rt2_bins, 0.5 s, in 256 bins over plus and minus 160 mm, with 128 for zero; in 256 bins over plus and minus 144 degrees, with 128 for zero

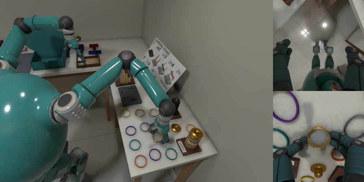R 282 -588 16, 1 1 -100, 49 87 1, 53, tips 0 -36 145, 12 35 146, -12 34 146. L 439 81 190, 0 0 -100, 0 -100 0, 126, tips 0 75 145, 12 -74 147, -12 -74 147. Base. Camera -178 -640 758, 67 29 -69, 45 -89 6

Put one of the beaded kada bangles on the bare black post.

0 149 127 166 128 128 131 178 128 128 128 128 128 128 128 128 128 128 128 128 128 128 128 0 128 128 128 128 128 128 128 128 128 128 128 128
